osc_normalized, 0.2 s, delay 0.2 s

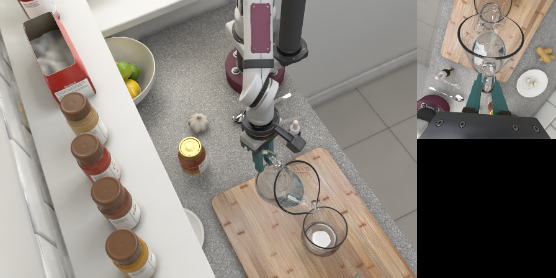R 163 345 180, -2 7 -100, 95 32 0, 17. Camera 385 718 1050, -14 -48 -87, -90 42 -9

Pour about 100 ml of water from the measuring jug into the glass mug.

[-0.013, 0.044, 0.052, -0.121, -0.040, -0.001, 0.99]
